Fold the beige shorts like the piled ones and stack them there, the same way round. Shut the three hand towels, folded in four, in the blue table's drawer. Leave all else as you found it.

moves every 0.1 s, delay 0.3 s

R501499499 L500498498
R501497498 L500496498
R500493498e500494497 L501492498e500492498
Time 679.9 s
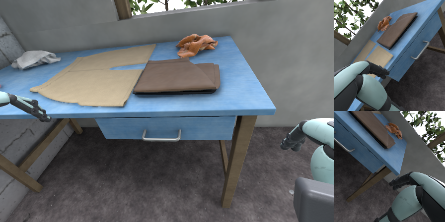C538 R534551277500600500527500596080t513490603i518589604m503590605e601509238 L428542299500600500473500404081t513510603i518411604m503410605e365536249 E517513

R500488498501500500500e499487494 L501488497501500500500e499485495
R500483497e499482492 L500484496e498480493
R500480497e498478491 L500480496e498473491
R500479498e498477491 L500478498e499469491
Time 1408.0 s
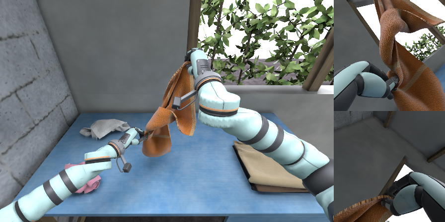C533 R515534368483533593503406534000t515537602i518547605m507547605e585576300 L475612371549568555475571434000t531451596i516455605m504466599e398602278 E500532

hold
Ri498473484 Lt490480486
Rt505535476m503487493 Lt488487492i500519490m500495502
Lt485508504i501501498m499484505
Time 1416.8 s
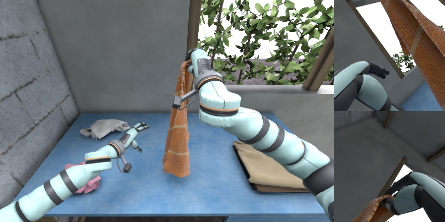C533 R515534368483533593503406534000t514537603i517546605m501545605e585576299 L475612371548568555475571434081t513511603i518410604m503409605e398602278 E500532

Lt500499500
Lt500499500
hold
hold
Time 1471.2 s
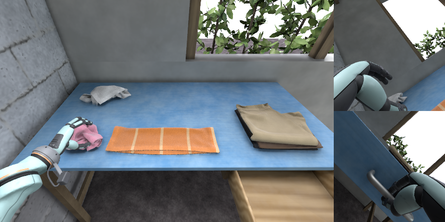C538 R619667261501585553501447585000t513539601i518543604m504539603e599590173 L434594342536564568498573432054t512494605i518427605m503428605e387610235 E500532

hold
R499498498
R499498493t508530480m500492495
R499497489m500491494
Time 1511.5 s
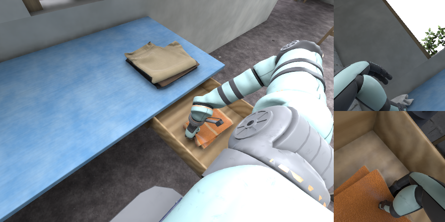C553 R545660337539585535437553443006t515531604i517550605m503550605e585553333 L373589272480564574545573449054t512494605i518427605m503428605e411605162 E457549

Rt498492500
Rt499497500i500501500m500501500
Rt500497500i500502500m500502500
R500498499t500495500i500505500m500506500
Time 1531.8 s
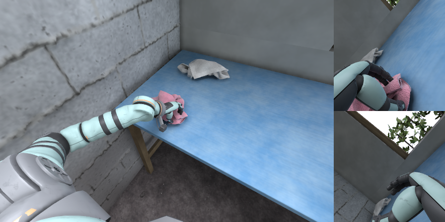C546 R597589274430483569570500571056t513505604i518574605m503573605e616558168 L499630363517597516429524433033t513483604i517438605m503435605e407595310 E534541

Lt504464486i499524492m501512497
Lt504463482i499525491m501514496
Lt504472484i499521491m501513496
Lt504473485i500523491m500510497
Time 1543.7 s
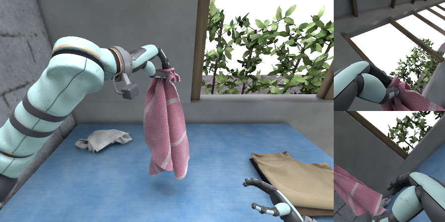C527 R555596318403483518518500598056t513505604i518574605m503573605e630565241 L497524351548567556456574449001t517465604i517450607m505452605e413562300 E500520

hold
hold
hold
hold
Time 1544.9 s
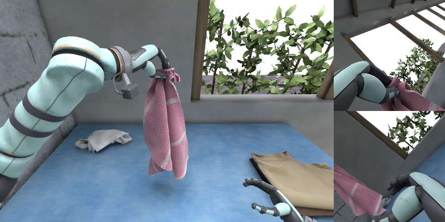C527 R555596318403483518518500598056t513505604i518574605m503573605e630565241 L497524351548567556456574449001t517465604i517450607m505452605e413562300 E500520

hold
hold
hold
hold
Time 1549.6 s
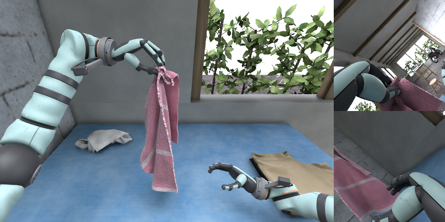C527 R538600335405486471471500596056t513505604i518574605m503573605e616572270 L493521346574567492434574508000t519465604i517451607m504455604e424556304 E500520

L500499498
hold
hold
hold
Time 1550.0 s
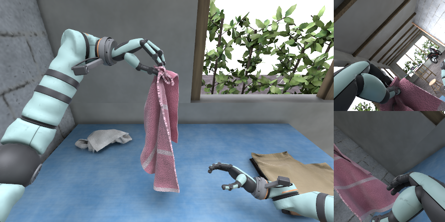C527 R538600335406486470470500595056t513505604i518574605m503573605e616572270 L494521346574567491434575508000t520465604i517451607m504455604e425555304 E500520

hold
hold
hold
hold
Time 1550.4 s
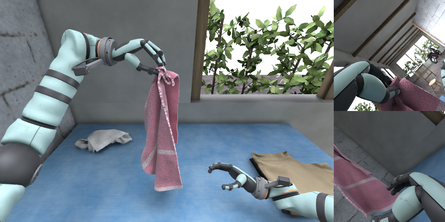C527 R538600335406486470470500595056t513505604i518574605m503573605e616572270 L494521346574567491434574508000t520465604i517451607m504455604e425555304 E500520

hold
hold
hold
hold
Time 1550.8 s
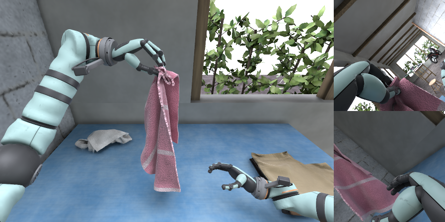C527 R538600335406486470470500595056t513505604i518574605m503573605e616572270 L494521346574567491434574508000t520465604i517451607m504455604e425555304 E500520

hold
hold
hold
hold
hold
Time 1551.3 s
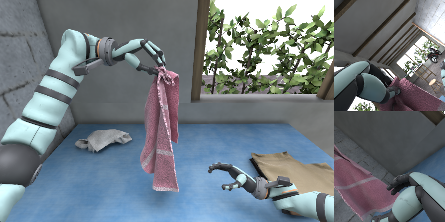C527 R538600335406486470470500595056t513505604i518574605m503573605e616572270 L494521346574567491434574508000t520465604i517451607m504455604e425555304 E500520

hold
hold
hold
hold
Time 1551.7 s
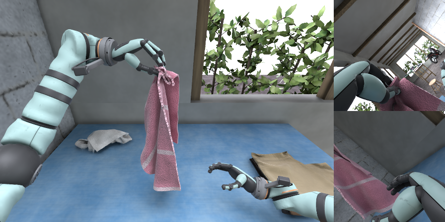C527 R538600335406486470470500595056t513505604i518574605m503573605e616572270 L494521346574567491434574508000t520465604i517451607m504455604e425555304 E500520

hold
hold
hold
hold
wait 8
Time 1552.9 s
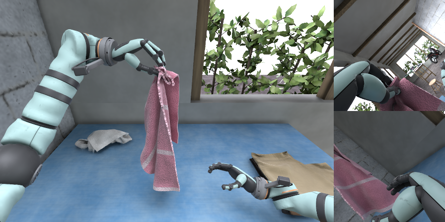C527 R538600335406486470470500595056t513505604i518574605m503573605e616572270 L494521346574567491434574508000t520465604i517451607m504455604e425555304 E500520

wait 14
R495497496501503499500
R489496492501506498500i500499500
R484494487500508496500
R480492485500510495500t500501500
R479492485501511495500
R479494486501512495500m500499500
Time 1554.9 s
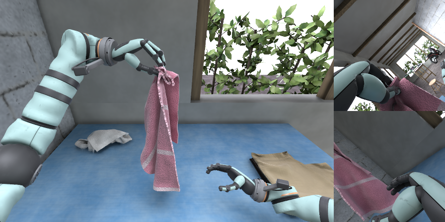C527 R533599332403489478478501598056t513505604i518574605m503573605e618572266 L494521346574567491434574508000t520465604i517451607m504455604e424555303 E500520

R479495487500512495500
R478494487500511495500i500499500
R478494488501510495500
R482495490501510496500t500501500e449588458
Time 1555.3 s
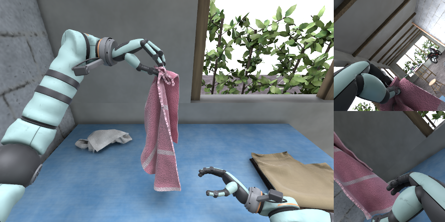C527 R524597327400497496496501600055t513506604i518573605m503573605e620582258 L494521346574567491434575508000t520465604i517451607m504455604e425555304 E500520

R486497494501512495500e441571466
R485498497500512495500
R484498499500508497500
R484498500
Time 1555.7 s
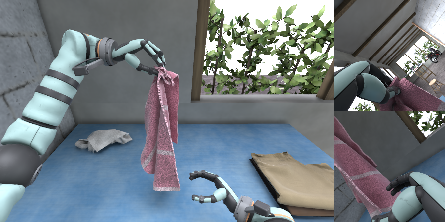C527 R516596324401504511511500599054t513506604i518572605m503572605e601616241 L494521347574567491434574508000t520465604i517451607m504455604e425555304 E500520

R485499500500501500500
R485499500
R486499500
R486499500 L499498498
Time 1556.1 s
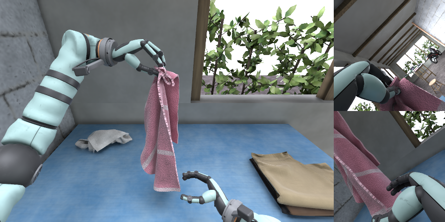C527 R509596325402507519519500598053t513506604i518572605m503572605e588625240 L494521347574567491434575508000t520465604i517451607m504455604e425555304 E500520

R486499502
R487500503
R491500503
R495500502
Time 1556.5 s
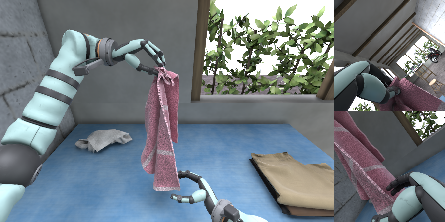C527 R503596326402507519519500598053t513506604i518572605m503572605e581627241 L494521347574567491434575508000t520465604i517451607m504455604e425555304 E500520

hold
hold
hold
hold
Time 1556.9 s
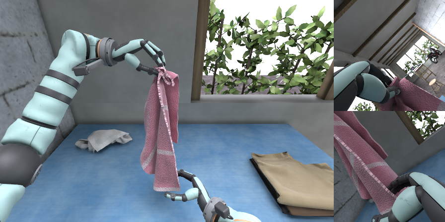C527 R501597327402507519519500598053t513506604i518572605m503572605e578628243 L494521347574567491434575508000t520465604i517451607m504455604e425555304 E500520

Rt500503500i500498500m500498500
Rt500507500i500494500m500495500
hold
Rt500506500i500494500m500495500
Rt500502500i500498500m500499500
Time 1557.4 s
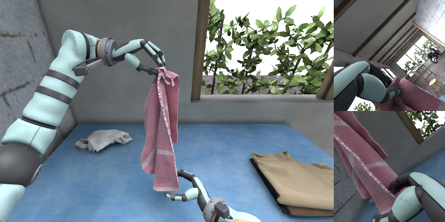C527 R501597327402507519519500598049t513508604i518571605m503571605e578628243 L494521347574567491434575508000t520465604i517451607m504455604e425555304 E500520

Rt501514498i500491499m500495499
Rt500500501i500499500m501500500
Rt501515498i499490499m500494499
Rt499497501i500500501m500499501
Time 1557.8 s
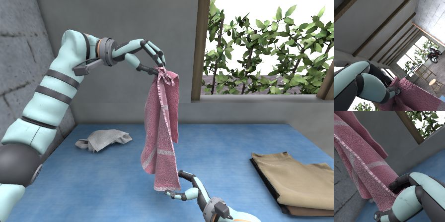C527 R501597327402507519519500598038t513515604i518565605m503567605e578628243 L494521347574567491434575508000t520465604i517451607m504455604e425555304 E500520

Rt499502500i500497500m500496500
Rt499498501i500499501m500496501
Rm500495500
Rt500499500i500501500m500498500
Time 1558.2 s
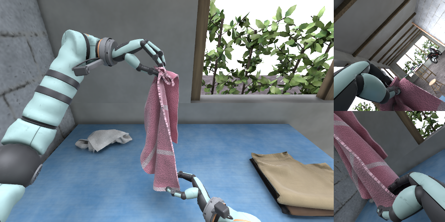C527 R501597327402507519519500598028t513521604i518560605m503563605e578628243 L494521347574567491434575508000t520465604i517451607m504455604e425555304 E500520

Rt500507499i500495499m500498500
Rt500501500i500498500
Rt500504500i500495500m500495500
Rt500502500i500496500m500495500
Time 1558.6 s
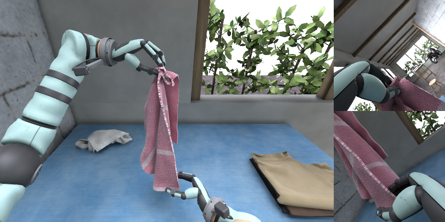C527 R501597327402507519519500598025t513521604i518558605m503559605e578628243 L494521347574567491434575508000t520465604i517451607m504455604e425555304 E500520

Rt500503500i500496500m500495500
Rt500503500i500497500m500496500
Rt501508498i500494498m500497499
Rt500499500i500499500m500499500
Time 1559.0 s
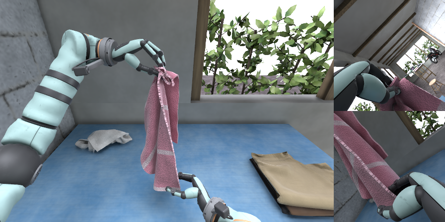C527 R501597327402507519519500598016t513525604i517553605m503554605e578628243 L494521347574567491434575508000t520465604i517451607m504455604e425555304 E500520

Rt500504499i500497499m500498499
Rt501516494i500490496m500494497
Rt499501501i500498500m500497500
Rt499499502i500499502m500497501
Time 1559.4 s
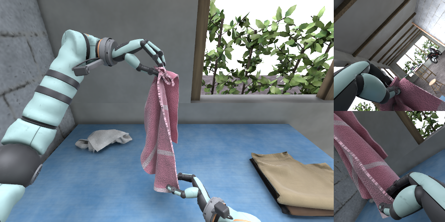C527 R501597327402507519519500598010t513528604i517550605m503552605e578628243 L494521347574567491434575508000t520465604i517451607m504455604e425555304 E500520

Rt499493502i500505502
Rm500496501
Rm500495500
Rm500495500
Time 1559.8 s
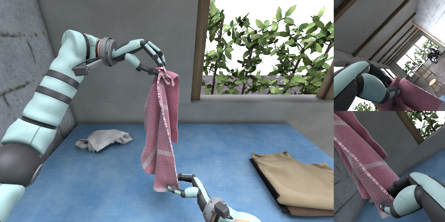C527 R501597327402507519519500598005t513530604i518548606m503548605e578628243 L494521347574567491434575508000t520465604i517451607m504455604e425555304 E500520

Rm500494500
Rm500495500
Rt501508498i500494498m500498498
Rt503524491i499484494m501494496
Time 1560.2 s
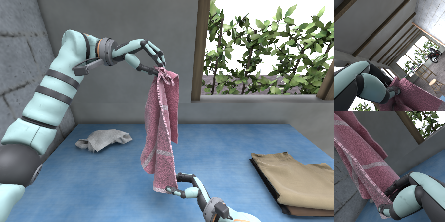C527 R501597327402507519519500598008t512526604i518551606m503542606e578628243 L494521347574567491434575508000t520465604i517451607m504455604e425555304 E500520

Rt505537480i498475487m501490492
Rt506538476i498477486m501486491
Ri498480488
Ri498480488
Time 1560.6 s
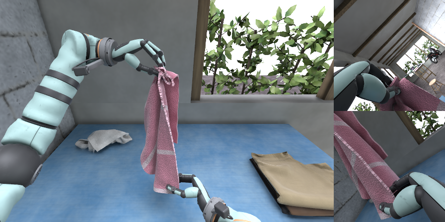C527 R501597327402507519519500598000t513531604i518543603m504542605e578628243 L494521347574567491434575508000t520465604i517451607m504456604e425555304 E500520

Ri498479488m501484491
hold
Rt506537476
Ri498478487m502484490
Rt506538476m502484490
hold
R500498499m502484490
R504496501501501499500 L497498499500497500500
R511493503503502496500t506538475i498477486 L494499499500494500500
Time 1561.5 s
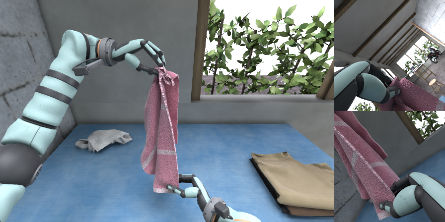C527 R501597327402507519519500598000t513532604i518543604m503541605e578628243 L494521347574567491434575508000t520465604i517451607m504456604e425555304 E500520

R518488506505504494500 L490500500500491500500
R524484509506505492500m502483490 L487500501501488500500t500462474
R526483510507505491500 L486501501500487500500
R525483510507505491500 L487503501500486500500
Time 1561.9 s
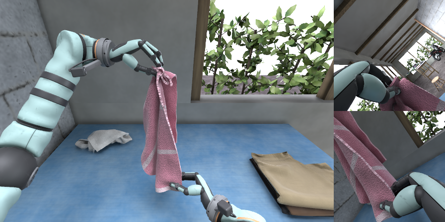C527 R505594329403511522522495597000t513532604i518543604m503541606e581626244 L491521347574567497433574502000t519465604i517451607m504455604e421558303 E500520

R523481510508506491500t506539475 L488504501500486500500
R522480510508506490500 L488504501500486500500
R520480509507505490500 L488505501500486500500
R517479508507505491500 L489506501500487500500
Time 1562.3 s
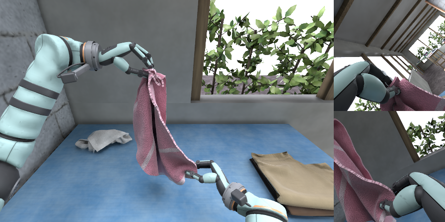C527 R517588334408522532528481594000t514532604i518542603m503540606e588622248 L485523349573567513434574488000t519465604i517451607m504455604e412563300 E500520

R515479509507506491500m502484490 L489507501500486500500
R513479509507506491500 L490508501500486500500m501512493
R510478508508506491500 L491508500500488499500
R508477507508506490500 L491508500499489499500
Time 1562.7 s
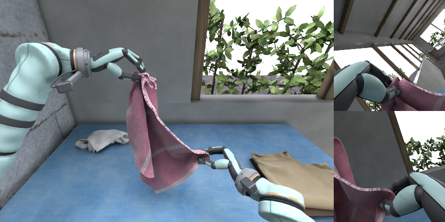C527 R524580338414531540531469590000t514533604i518542604m503540606e593618252 L481526351569567527438574476000t519465604i518451607m504455605e405566297 E500520

R506476507508506490500 L490511501499490499500i498533481
R506475508508506490500 L490515501499492498500
R505474508508506490500e503485519 L490517501498492498500
R505474507508506490500 L491519501498491498500
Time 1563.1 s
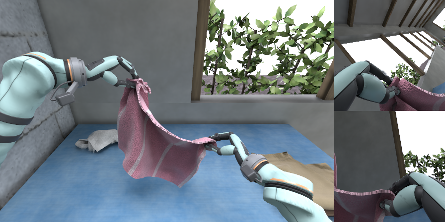C527 R529570343424539553533452582000t514533604i518542604m503540606e594613260 L476531352563567540445575463000t518465604i517451607m501455604e397570291 E500520

R504473506508506490500 L492521501498491498500
R504472506508506490500 L492522501498492499500
R503472506508506490500 L493522501498492499500
R502472506508506490500 L494522501498491498500
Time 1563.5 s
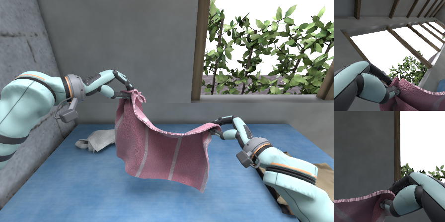C527 R532559347436543564531438572000t514533604i518542603m503540606e595606268 L472541354560566546453575454000t518465604i517450607m501455604e393577286 E500520

R502472505508506490500 L495521500498491498500
R501472504508506490500 L497520500498492499500
R500472503507506491500 L500519501499493499500
R498472503507505492500e498479516 L501518501499494499500
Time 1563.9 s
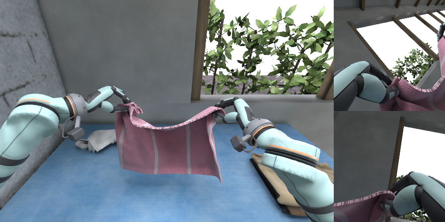C527 R534547351450544574526426562000t514533604i518542603m503540606e595598276 L469551355555566551461575446000t518465604i517450607m501455604e392585282 E500520

R495472502507504492500e496479516 L503516501498496499500
R493472502506504492500e491480517 L505516501498497499500
R489471502506505493500e488480517 L508515501498497499500
R486471501506504493500e486479517 L510515501498497499500
